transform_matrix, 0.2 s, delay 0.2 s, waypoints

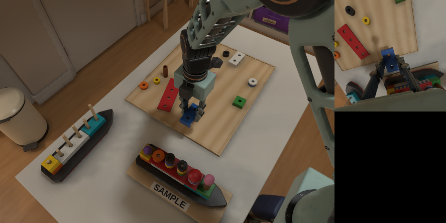R 429 -145 121, -1 0 -100, -100 -3 1, 37. Base. Camera 218 230 767, 35 -42 -83, -79 -61 -2
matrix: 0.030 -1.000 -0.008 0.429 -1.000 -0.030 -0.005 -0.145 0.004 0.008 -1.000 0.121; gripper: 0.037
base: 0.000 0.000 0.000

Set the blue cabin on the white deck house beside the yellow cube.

matrix: 0.021 -1.000 -0.006 0.489 -1.000 -0.021 -0.001 -0.072 0.001 0.006 -1.000 0.154; gripper: 0.024
